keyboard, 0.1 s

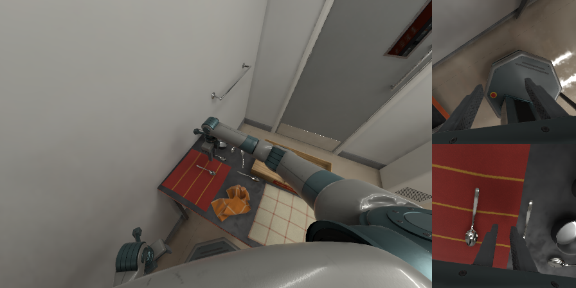R -24 733 503, 0 100 0, 47 0 88, 24. L -247 814 16, 3 100 0, 79 -2 62, 83. Base. Head -12 50. Camera 1589, 0 77 64, 100 0 0

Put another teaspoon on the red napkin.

R> d5 f6 w10
